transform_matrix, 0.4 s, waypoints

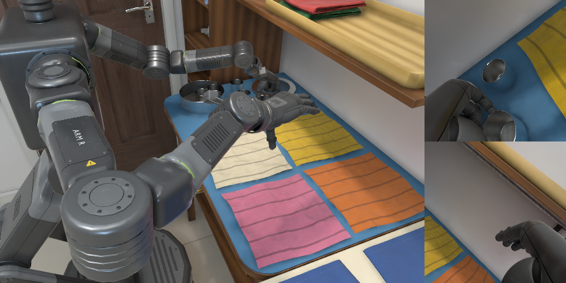R 478 -280 1022, 47 17 -86, 81 29 50, 96, tips 15 -12 123, 21 106 124, 4 106 125, -13 107 122, -28 104 102. L 672 159 813, 0 0 -100, -100 -8 0, 33, tips 15 -12 124, 15 -76 125, 6 -44 65, -10 -41 58, -22 -41 53. Base. Camera 105 -822 1470, 26 75 -61, 94 -35 -3
right matrix: -0.338 0.813 0.473 0.478 0.941 0.293 0.169 -0.280 -0.001 0.503 -0.864 1.022; gripper: 0.096; thumb: 0.015 -0.012 0.123; index: 0.021 0.106 0.124; middle: 0.004 0.106 0.125; ring: -0.013 0.107 0.122; little: -0.028 0.104 0.102
left matrix: 0.083 -0.997 -0.003 0.672 -0.997 -0.083 0.004 0.159 -0.004 0.002 -1.000 0.813; gripper: 0.033; thumb: 0.015 -0.012 0.124; index: 0.015 -0.076 0.125; middle: 0.006 -0.044 0.065; ring: -0.010 -0.041 0.058; little: -0.022 -0.041 0.053
base: 0.000 0.000 0.000

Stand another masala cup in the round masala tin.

right matrix: -0.338 0.813 0.474 0.479 0.941 0.292 0.170 -0.280 -0.001 0.504 -0.864 1.021
left matrix: 0.075 -0.997 -0.002 0.668 -0.997 -0.075 0.005 0.161 -0.005 0.002 -1.000 0.853; gripper: 0.018; thumb: 0.016 -0.025 0.123; index: 0.016 -0.064 0.123; middle: 0.006 -0.045 0.062; ring: -0.010 -0.041 0.057; little: -0.021 -0.041 0.051
